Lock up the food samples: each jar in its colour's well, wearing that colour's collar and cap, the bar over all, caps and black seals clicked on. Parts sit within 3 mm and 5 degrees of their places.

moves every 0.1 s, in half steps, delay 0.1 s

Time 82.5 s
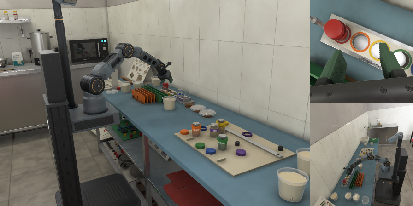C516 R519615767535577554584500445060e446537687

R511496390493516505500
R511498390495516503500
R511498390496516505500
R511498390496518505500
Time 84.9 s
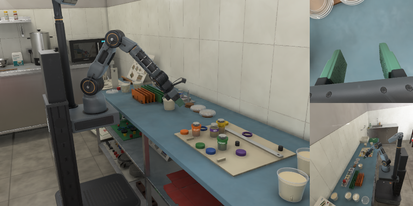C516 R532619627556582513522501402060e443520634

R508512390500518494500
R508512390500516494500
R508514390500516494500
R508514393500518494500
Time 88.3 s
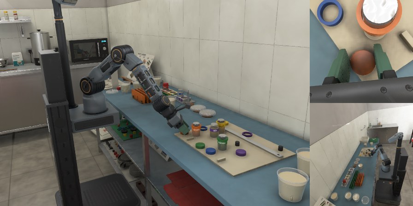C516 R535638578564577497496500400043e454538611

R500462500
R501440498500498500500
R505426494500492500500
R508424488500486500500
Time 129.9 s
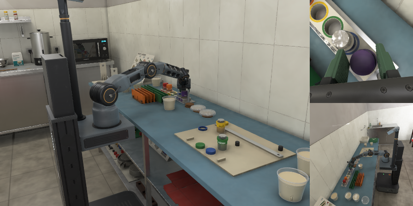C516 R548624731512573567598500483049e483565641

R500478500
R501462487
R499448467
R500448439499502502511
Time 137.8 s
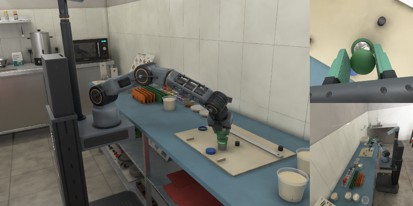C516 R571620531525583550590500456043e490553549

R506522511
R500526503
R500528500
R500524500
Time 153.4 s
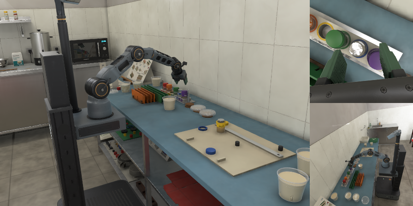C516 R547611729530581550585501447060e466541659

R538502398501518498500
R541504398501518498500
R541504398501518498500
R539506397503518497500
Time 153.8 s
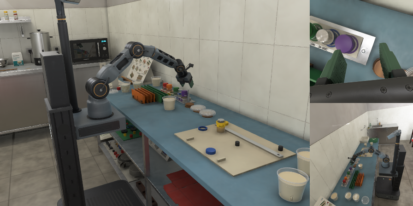C516 R554612710537580547578500438060e468536649

R539504397503518497500
R539506397501518498500
R539508397501516498500
R539510397500516497500
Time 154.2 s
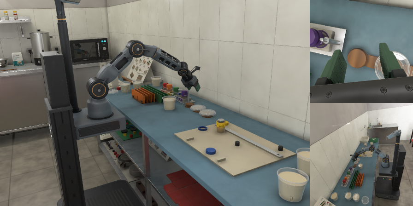C516 R563613688544579543570501428060e470534640

R539510397500518497500
R538510398501518498500
R538512398503518497500
R539514397503518497500
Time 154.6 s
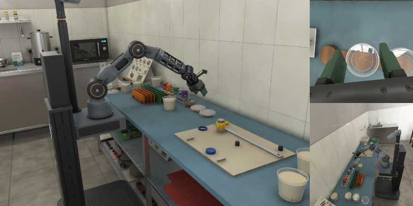C516 R571615666550577538560500420060e473536632

R538516398500518497500
R538518398500518497500
R538520398500518497500
R538520398503518497500
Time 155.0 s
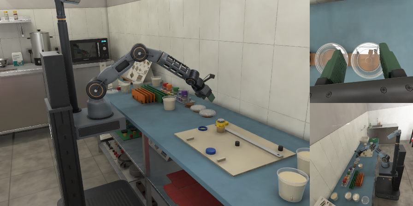C516 R581619642557576531548500412060e477540624

R538520398503518497500
R538520398500518497500
R537520400500516497500
R536522404501516496500
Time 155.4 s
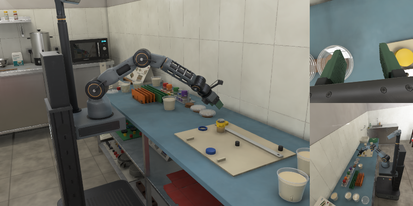C516 R589623620562575525537500407060e482548615

R530524417500514497500
R524526436500512497500
R516522461500508497500
R507520480
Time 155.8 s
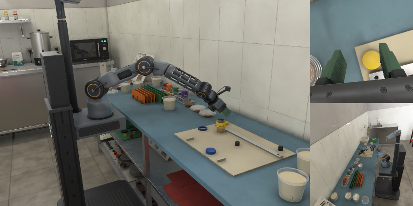C516 R594628606565573520529500404060e485557609

R502510494500502500500
hold
hold
R499500502
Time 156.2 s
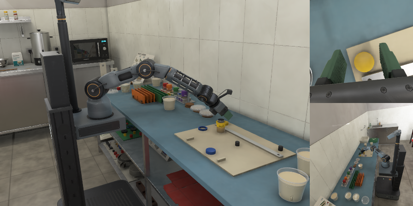C516 R594630605565573519528500404060e486558609

hold
R500502500
R500508500
R500518500
R498528499
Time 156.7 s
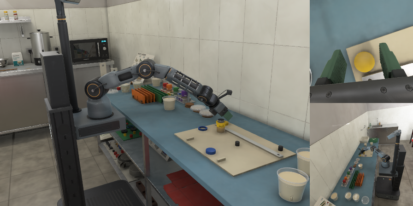C516 R594633605565573519528500404060e486559609

R497534500
R497530500
R500520500
R500510500
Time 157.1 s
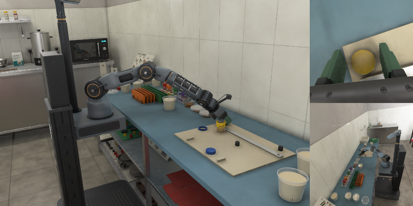C516 R594638605565573519528500404060e487562609

hold
hold
R500498500500500500460
R500500500500500500460
R500500500500500500460
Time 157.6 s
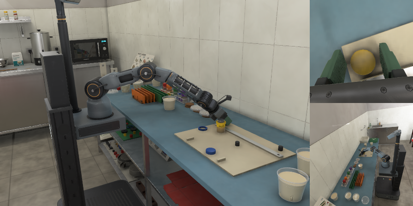C516 R594638605565573519528500404060e487562609

hold
R500500500500500500460
R500500500500500500460
R500496500500500500490
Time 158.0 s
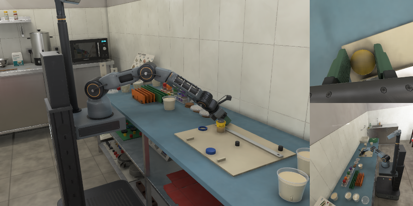C516 R594638605565573519528500404043e487562609

R500484500500500500490
R498468496500500500490
R487448481500498500500
R476430463500494500500
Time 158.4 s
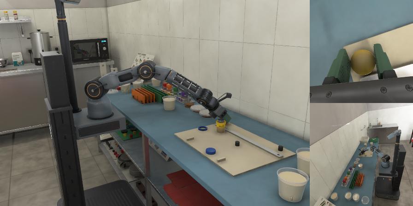C516 R592630602565573520529500404043e485558608

R465422446500492500500
R459428435500490500500
R452444424499490502500
R449464419499490502500
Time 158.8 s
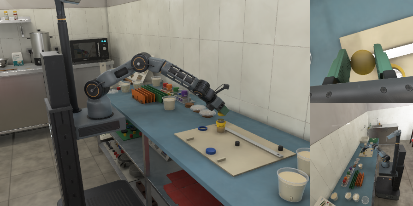C516 R585617590564573523534499406043e478546602

R454486425502490501500
R460504439502490501500
R474514459500494500500
R487516478
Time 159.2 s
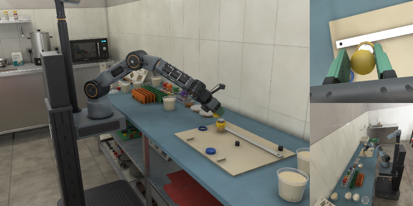C516 R576616577562573527540500408043e475544595

R495512493
R498504499
hold
hold
R509502505
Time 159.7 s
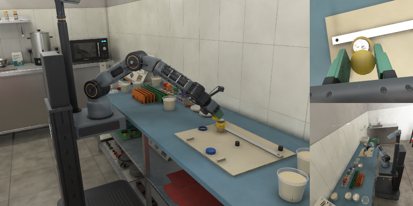C516 R576618576562573527540500408043e475545594

R521502510
R531506516
R532510518
R524516513
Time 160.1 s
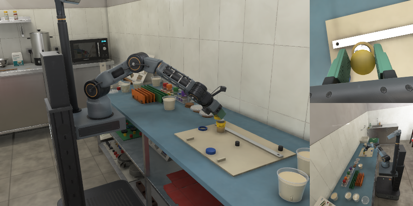C516 R581619579562573527540500408043e478549595

R510522506
R502526501
R500526500
R500524500
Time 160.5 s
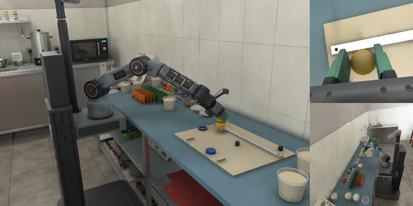C516 R583623580563573527540500408043e479552595

R500526500
R500526500
R500524500
R500516500
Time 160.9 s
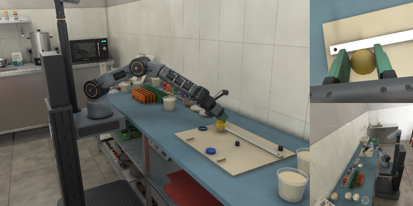C516 R583624580563572528540500408043e479553595

R500506500
R500504500
hold
hold
R499492502
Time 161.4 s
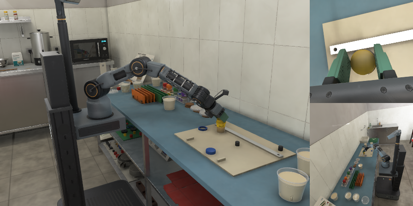C516 R583624580563573528540500408043e479553595

R498478506499498502500
R492464530500494500500
R484462558500492500500
R478466584500490500500
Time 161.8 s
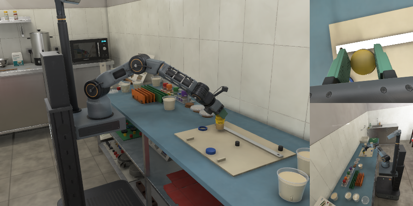C516 R581618586562573529543500410043e477546598

R473472598500486500500
R472478605500486500500
R471480607500484500500
R471480607500484500500
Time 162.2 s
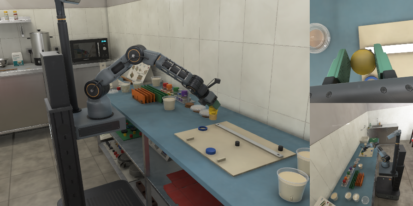C516 R575613608559573535552499415043e473536608

R469478606502484501500
R471478607502486501500
R471480607500486500500
R471482607500486500500
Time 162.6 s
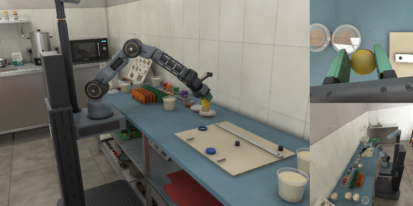C516 R569608630554573541561500421043e468529617

R469480606500484500500
R469480606502484501500
R471480607502484501500
R471482607500486500500
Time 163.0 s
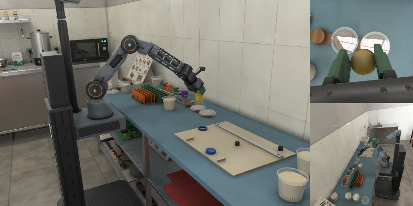C516 R562604653549573547569500428043e464525625

R471480607500486500500
R468482607500486500500
R469480606500484500500
R469482606500484500500
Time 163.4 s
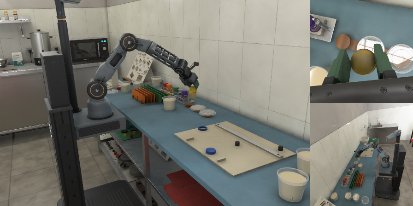C516 R555600676544573552577499436043e460523633

R471482607502486501500
R471482607502486501500
R469482606500484500500
R469484606500484500500
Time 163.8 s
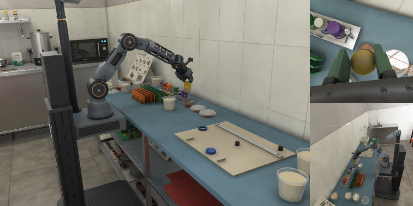C516 R549597699538574556583500444043e459524641

R469484606500486500500
R471484607501486498500
R471484607501484498500
R469484606502484501500
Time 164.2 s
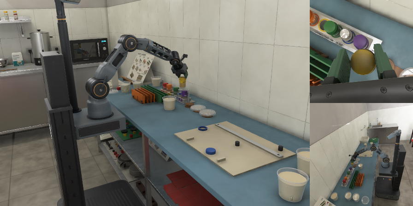C516 R543593721532573560589499454043e459528650

R469484606502486501500
R469484606500486500500
R469486606500486500500
R469486606501486498500
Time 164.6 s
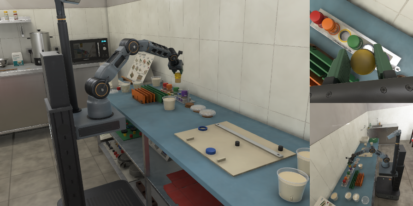C516 R536590744525574563593500463043e460535660

R469492606501486498500
R471514597502486501500
R476542585502488501500
R485572563501490498500
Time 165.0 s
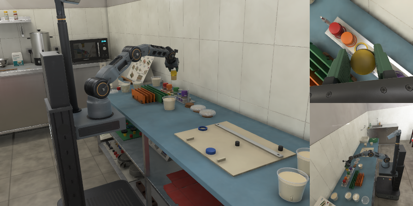C516 R530594765518574565596500473043e462549672

R489590540501494498500
R496590520
R499576507
R502552501
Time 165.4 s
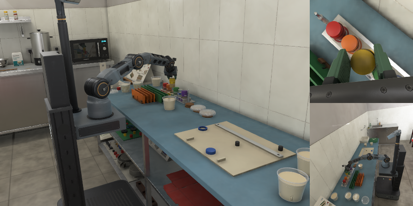C516 R528613771517573566597500475043e463559676

R500532500
R500514497
hold
R500498500
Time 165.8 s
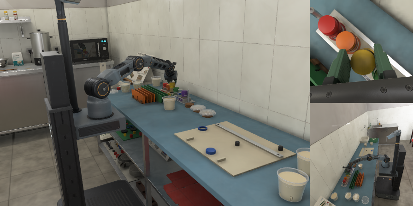C516 R528616771517573566597500475043e464561677

hold
hold
R500500500
R503508503
R503518505
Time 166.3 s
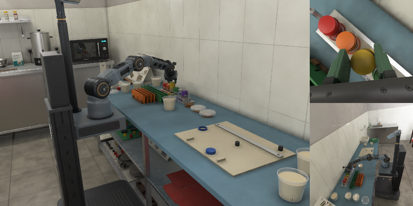C516 R528616771517573566597500475043e464562677

R503528505
R502528501
R500526500
R500520500
